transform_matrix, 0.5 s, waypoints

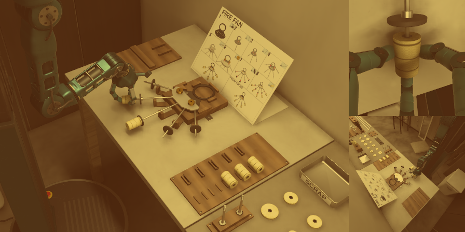R 330 147 46, 2 0 -100, -65 -76 -1, 35, tips 0 -25 152, 22 13 152, -22 13 152. Base. Camera 130 -1201 1324, 20 67 -71, 96 -27 1
matrix: 0.763 -0.647 0.017 0.330 -0.647 -0.763 -0.002 0.147 0.014 -0.010 -1.000 0.046; gripper: 0.035; thumb: 0.000 -0.025 0.152; index: 0.022 0.013 0.152; middle: -0.022 0.013 0.152
base: 0.000 0.000 0.000

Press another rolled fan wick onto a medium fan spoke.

matrix: 0.763 -0.646 0.019 0.344 -0.646 -0.763 -0.002 0.145 0.016 -0.010 -1.000 0.046; gripper: 0.020; thumb: 0.000 -0.013 0.147; index: 0.007 0.000 0.144; middle: -0.007 0.005 0.146
